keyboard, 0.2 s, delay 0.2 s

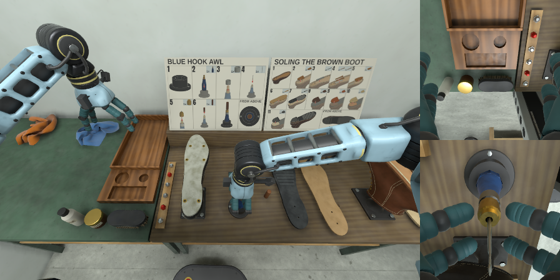R 90 528 216, 0 100 0, 1 0 -100, 25, tips 19 -21 109, 19 20 109, -19 21 109, -19 -20 109. L -304 337 370, 0 100 0, 100 0 -2, 112, tips 19 66 131, 19 -66 131, -19 -66 131, -19 66 131. Base. Camera 624, 0 74 67, 100 0 0

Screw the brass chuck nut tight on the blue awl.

R> d6 f1 s5 q26 x1
